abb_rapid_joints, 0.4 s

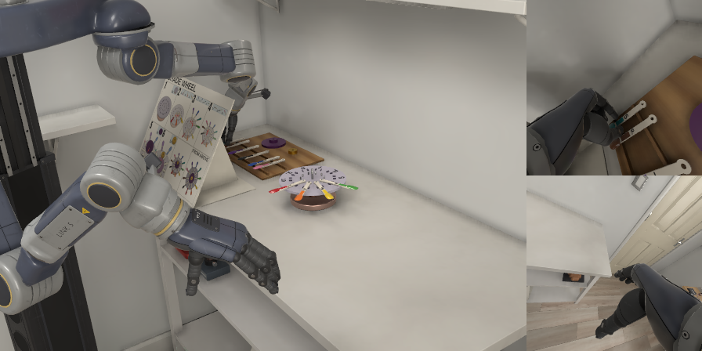R joints 2 42 -9 87 31 -92 -19, 568 -68 1009, 1 13 -99, 77 63 9, 96, tips 15 -12 123, 21 106 124, 4 106 125, -13 107 122, -28 104 102. L joints 84 75 112 37 41 45 -124, -148 739 829, -7 -16 -98, 93 -37 0, 6, tips 15 -32 124, 16 -62 125, 7 -43 74, -10 -40 66, -21 -39 59. Torso joints 616. Base. Camera 1067 -600 1496, -57 71 -41, 80 60 -7
T_ROB_R: MoveAbsJ [2.2,42.5,-9.4,86.7,31.4,-91.8,-19.5], vmax, fine, tool0;
T_ROB_R: g_MoveTo 96.0;
T_ROB_R: Set_thumb [14.9,-12.0,123.1];
T_ROB_R: Set_index [21.1,105.6,124.2];
T_ROB_R: Set_middle [3.9,106.3,125.3];
T_ROB_R: Set_ring [-12.6,106.7,121.6];
T_ROB_R: Set_little [-28.1,104.4,102.2];
T_ROB_L: MoveAbsJ [84.3,75.1,112.0,37.4,41.0,45.2,-123.5], vmax, fine, tool0;
T_ROB_L: g_MoveTo 5.7;
T_ROB_L: Set_thumb [14.9,-31.7,124.4];
T_ROB_L: Set_index [15.6,-61.7,125.4];
T_ROB_L: Set_middle [6.7,-43.0,74.4];
T_ROB_L: Set_ring [-9.7,-39.7,65.8];
T_ROB_L: Set_little [-21.5,-38.8,59.3];
Set_torso [616.2];
Set_base [0.0,0.0,0.0];

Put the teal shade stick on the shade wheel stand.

T_ROB_L: MoveAbsJ [84.6,74.6,111.8,36.7,41.0,45.3,-123.1], vmax, fine, tool0;
T_ROB_L: g_MoveTo 0.0;
T_ROB_L: Set_thumb [14.9,-36.7,124.4];
T_ROB_L: Set_index [15.6,-56.7,125.5];
T_ROB_L: Set_middle [6.6,-43.1,73.7];
T_ROB_L: Set_ring [-9.8,-39.7,65.7];
T_ROB_L: Set_little [-21.3,-38.8,59.3];
